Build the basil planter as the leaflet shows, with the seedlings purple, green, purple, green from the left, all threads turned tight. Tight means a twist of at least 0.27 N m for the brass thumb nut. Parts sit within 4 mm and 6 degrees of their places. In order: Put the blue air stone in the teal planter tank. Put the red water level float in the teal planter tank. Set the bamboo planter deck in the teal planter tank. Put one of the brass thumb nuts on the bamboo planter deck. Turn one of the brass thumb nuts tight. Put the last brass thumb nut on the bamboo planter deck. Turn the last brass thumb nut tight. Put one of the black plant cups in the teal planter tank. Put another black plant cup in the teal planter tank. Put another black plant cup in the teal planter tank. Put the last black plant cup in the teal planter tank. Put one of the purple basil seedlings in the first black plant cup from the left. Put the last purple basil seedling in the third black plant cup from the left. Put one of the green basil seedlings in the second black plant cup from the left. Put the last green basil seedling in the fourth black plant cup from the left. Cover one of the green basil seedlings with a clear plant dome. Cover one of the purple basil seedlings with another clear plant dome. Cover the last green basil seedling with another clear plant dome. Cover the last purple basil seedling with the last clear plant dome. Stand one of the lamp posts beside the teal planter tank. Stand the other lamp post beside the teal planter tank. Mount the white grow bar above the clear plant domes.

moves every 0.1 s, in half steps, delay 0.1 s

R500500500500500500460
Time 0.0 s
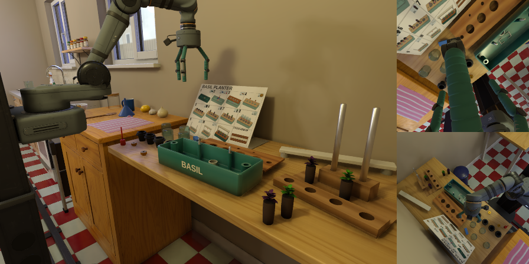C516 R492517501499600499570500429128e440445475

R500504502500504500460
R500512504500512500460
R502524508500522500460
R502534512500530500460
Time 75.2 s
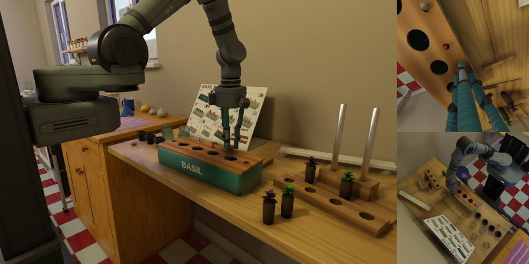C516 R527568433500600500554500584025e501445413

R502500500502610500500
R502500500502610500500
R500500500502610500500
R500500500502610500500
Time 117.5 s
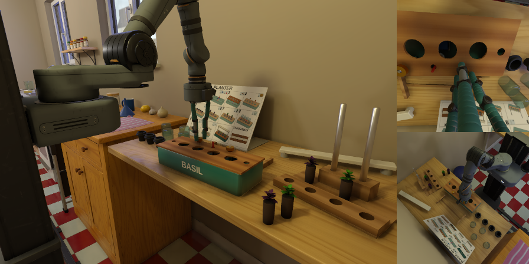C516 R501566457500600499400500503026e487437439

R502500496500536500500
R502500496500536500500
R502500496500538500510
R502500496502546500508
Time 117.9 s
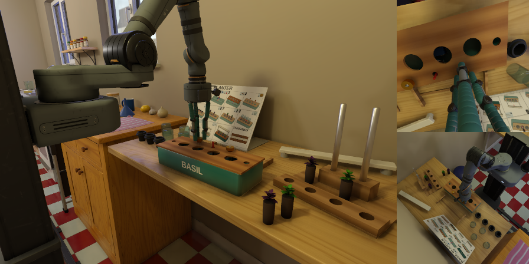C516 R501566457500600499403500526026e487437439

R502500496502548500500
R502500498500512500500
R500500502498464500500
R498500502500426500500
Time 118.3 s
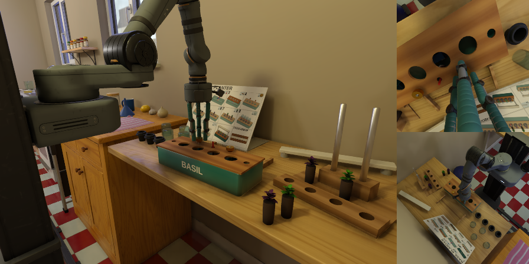C516 R501566456500600499407500537034e487437439

R498500500500406500500
R500500498500398500500
R502500500500396500500
R500500502500396500500e498502486
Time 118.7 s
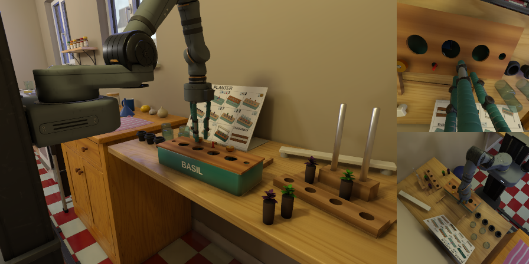C516 R501566456500600500406500465034e487438438

R500500500500396500500
R500500498500396500500
R500500500500396500500
R500500502500396500500
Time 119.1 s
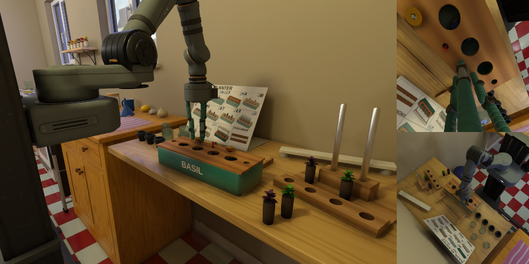C516 R501566456500600499449500414034e487438436

R500500500500396500500
R500500500500396500500
R500500500500396500500
R500500500500396500500
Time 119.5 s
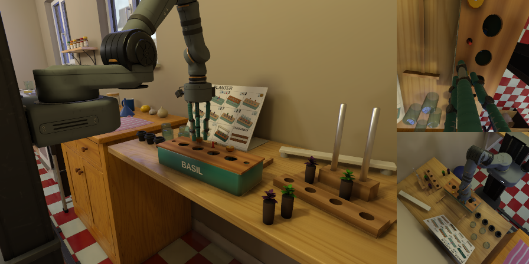C516 R501566456500600500524500403034e487439436

R498500500500396500500
R500500500500396500500
R500500500500398500500
R500500500500398500500
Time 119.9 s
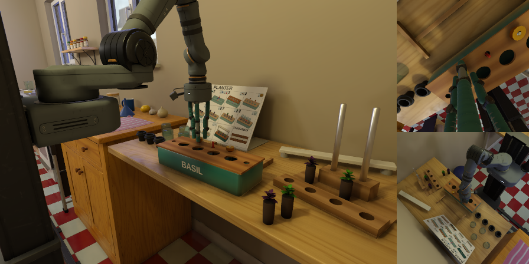C516 R501566456500600500585500448034e487439435

R500500500500396500500
R500500500500396498500
R500500500500396498500
R500500500498396500500
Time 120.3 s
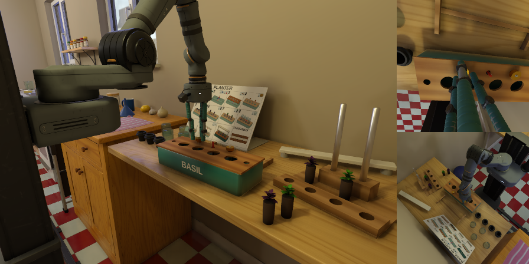C516 R501566457500600500595500532034e486439434

R500500500498396500500
R500500500500398500500
R500500500500396500500
R500500500500396500500
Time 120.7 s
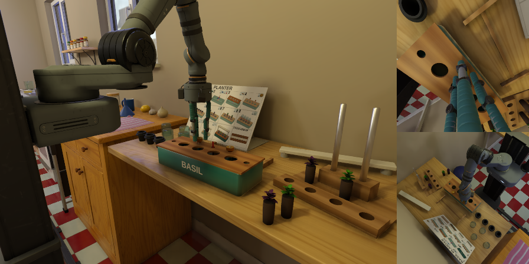C516 R501566456500600500546500589034e486440433

R500500500500396498500
R500500500500396498500
R500500500500398500484
R500500500500416500500
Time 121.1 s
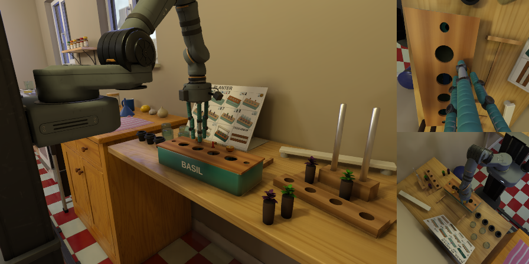C516 R501566457500600500470500595032e486440433

R500500500500438500500
R498500498498466500500
hold
R498500498500498500500
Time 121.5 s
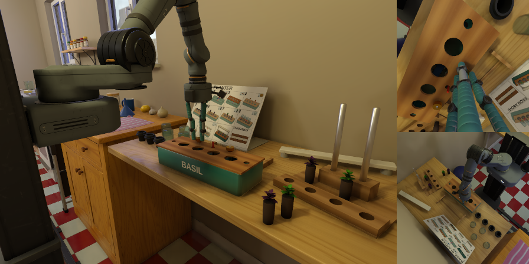C516 R501566457500600499444501583026e486440433

hold
hold
R498500498500526500500
R500500498500556500500
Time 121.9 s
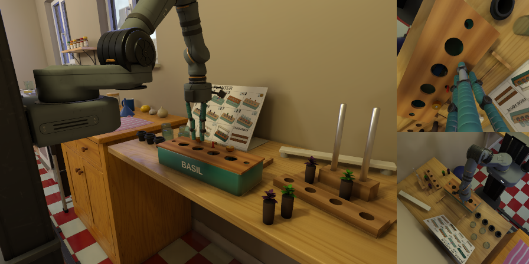C516 R501566457500600500445500583026e486440433

R500500498500584500500
R500500498500602500500
R500500498500608502500e502502496
R500500498500610502500
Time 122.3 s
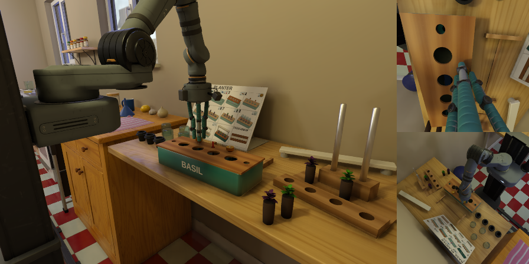C516 R501566457500600499516501599026e486440433

R500500498500610500500
R500500498500610500500
R500500498500610500500
R500500498500610500500
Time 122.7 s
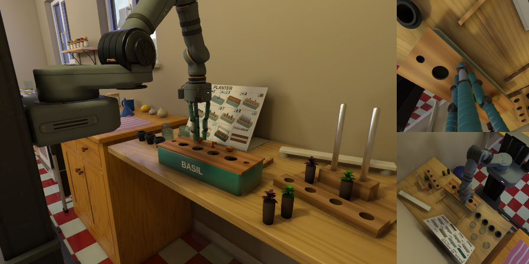C516 R501566457500600499578500563026e486440434

R500500498502610502500
R500500498502610500500
R502500498500610500500
R502500498500610502500
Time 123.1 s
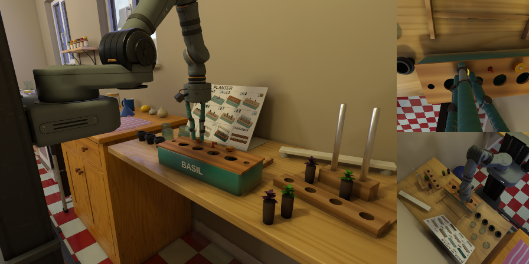C516 R501566457501600500599499487026e486439435

R502500498500612500500e500502498
R502500498500610500500
R502500496502610500500
R502500496500612500500
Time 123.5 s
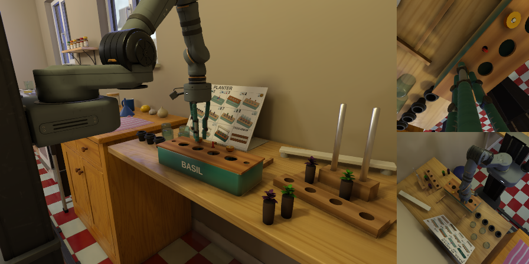C516 R501566457500600500557500418026e486439435

R502500496500612500500
R502500496500610500500
R502500496500610500500
R502500496500612500500
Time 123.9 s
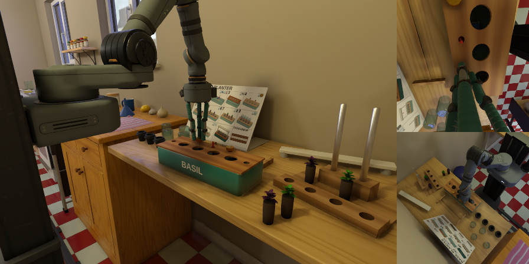C516 R501566457500600500479500402026e487439436

R502500496500612500500
R502500496500610500500
R502500496500610500500
R502500496500610500500
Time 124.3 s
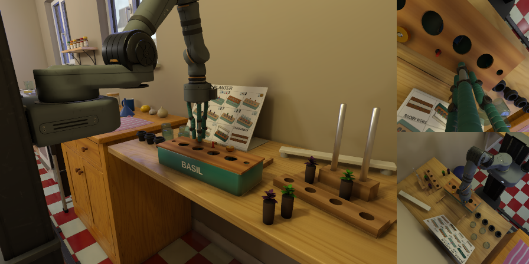C516 R501566457500600499409500458026e487438438

R502500496502612500500
R502500496502608500510
R500500496500590500508e500500500
R500500496500564500500
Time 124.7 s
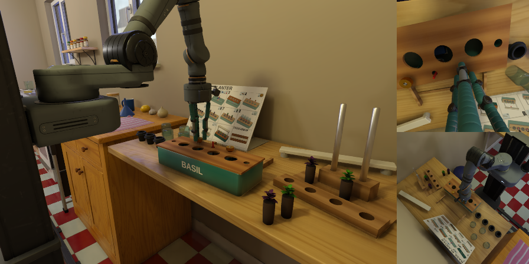C516 R501566457500600500404500526027e487437439

R502500498500514500500
R500500500500464500500
R500500502500426500500
R500500500500404500500
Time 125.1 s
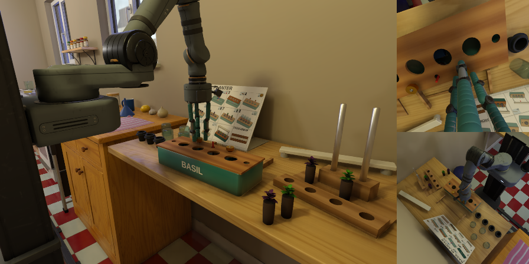C516 R501566456500600500401500517034e487438438

R500500500500398500500
R500500500500396500500
R500500500498396500500
R500500500500396500500
